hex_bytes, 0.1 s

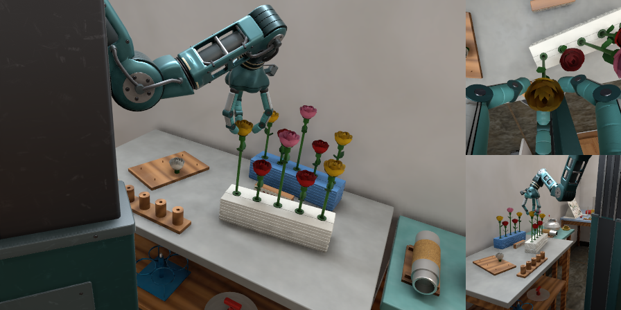R 51 317 772, 1 100 1, 30 1 -96, 39, tips 0 -27 152, 25 15 152, -23 13 152. Base. Camera 583, 4 46 89, 100 -8 0

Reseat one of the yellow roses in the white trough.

7FE80382A809809800D62800800800800800800800800800800800800
